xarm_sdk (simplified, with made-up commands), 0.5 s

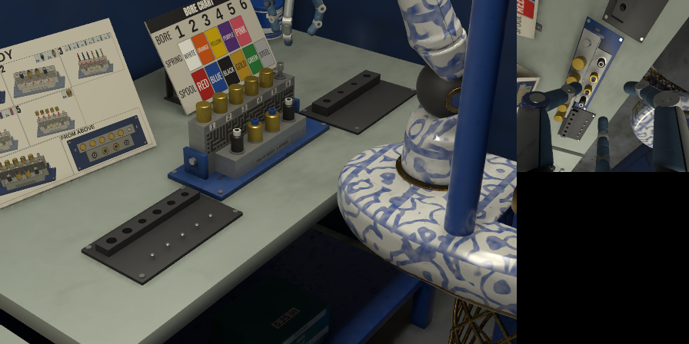R 454 -65 274, 1 1 -100, -100 6 -1, 70, tips 0 -43 146, 37 21 146, -37 22 146. Base. Camera -531 1280 938, 54 -67 -52, -78 -62 -1
arm.set_servo_cartesian([454.1, -64.8, 274.2, -179.6, 0.9, -93.2])
arm.set_gripper_position(418)
arm.move_thumb(0.0, -42.8, 146.3)
arm.move_index(37.4, 21.4, 146.3)
arm.move_middle(-37.0, 21.8, 146.5)
base.move(0.0, 0.0, 0.0)

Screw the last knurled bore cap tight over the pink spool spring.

finish()
